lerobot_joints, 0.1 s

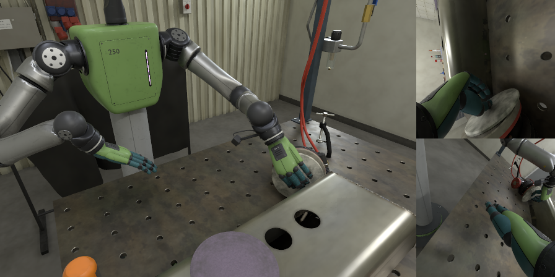R joints 15 49 -24 131 -107 84 151, 346 -173 77, -2 -8 -100, 17 98 -9, 30, tips 56 104 74, 27 143 97, 4 153 102, -18 145 97, -40 123 85. L joints 50 27 -47 83 -159 76 162, 684 228 79, 24 60 -76, -76 60 24, 11, tips 15 -35 124, 21 -61 125, 4 -60 125, -12 -61 122, -28 -63 109. Camera 1013 -330 544, -71 52 -47, 60 80 -2
{"right_j1.pos": 15.4, "right_j2.pos": 49.4, "right_j3.pos": -24.4, "right_j4.pos": 131.1, "right_j5.pos": -107.1, "right_j6.pos": 83.7, "right_j7.pos": 151.4, "right_grip.pos": 31, "right_thumb_x.pos": 55.8, "right_thumb_y.pos": 103.5, "right_thumb_z.pos": 74.4, "right_index_x.pos": 26.9, "right_index_y.pos": 143.4, "right_index_z.pos": 97.0, "right_middle_x.pos": 4.3, "right_middle_y.pos": 152.9, "right_middle_z.pos": 101.9, "right_ring_x.pos": -18.0, "right_ring_y.pos": 145.1, "right_ring_z.pos": 97.4, "right_little_x.pos": -40.1, "right_little_y.pos": 122.6, "right_little_z.pos": 84.9, "left_j1.pos": 49.9, "left_j2.pos": 26.7, "left_j3.pos": -47.3, "left_j4.pos": 83.4, "left_j5.pos": -159.3, "left_j6.pos": 75.8, "left_j7.pos": 162.5, "left_grip.pos": 11, "left_thumb_x.pos": 15.4, "left_thumb_y.pos": -35.0, "left_thumb_z.pos": 124.1, "left_index_x.pos": 20.9, "left_index_y.pos": -61.2, "left_index_z.pos": 125.1, "left_middle_x.pos": 4.0, "left_middle_y.pos": -60.5, "left_middle_z.pos": 125.5, "left_ring_x.pos": -12.1, "left_ring_y.pos": -61.0, "left_ring_z.pos": 122.1, "left_little_x.pos": -27.9, "left_little_y.pos": -63.4, "left_little_z.pos": 109.3}

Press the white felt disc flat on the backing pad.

{"right_j1.pos": 15.4, "right_j2.pos": 49.4, "right_j3.pos": -24.4, "right_j4.pos": 131.1, "right_j5.pos": -107.1, "right_j6.pos": 83.7, "right_j7.pos": 151.4, "right_grip.pos": 31, "right_thumb_x.pos": 55.8, "right_thumb_y.pos": 103.5, "right_thumb_z.pos": 74.4, "right_index_x.pos": 26.9, "right_index_y.pos": 143.3, "right_index_z.pos": 96.2, "right_middle_x.pos": 4.3, "right_middle_y.pos": 153.0, "right_middle_z.pos": 102.2, "right_ring_x.pos": -18.1, "right_ring_y.pos": 145.0, "right_ring_z.pos": 97.4, "right_little_x.pos": -40.1, "right_little_y.pos": 122.6, "right_little_z.pos": 84.8, "left_j1.pos": 49.7, "left_j2.pos": 27.0, "left_j3.pos": -47.2, "left_j4.pos": 83.7, "left_j5.pos": -159.2, "left_j6.pos": 75.8, "left_j7.pos": 162.4, "left_grip.pos": 16, "left_thumb_x.pos": 14.4, "left_thumb_y.pos": -30.9, "left_thumb_z.pos": 124.7, "left_index_x.pos": 20.9, "left_index_y.pos": -61.3, "left_index_z.pos": 125.1, "left_middle_x.pos": 4.0, "left_middle_y.pos": -60.5, "left_middle_z.pos": 125.4, "left_ring_x.pos": -12.1, "left_ring_y.pos": -60.3, "left_ring_z.pos": 122.0, "left_little_x.pos": -27.9, "left_little_y.pos": -62.8, "left_little_z.pos": 109.3}
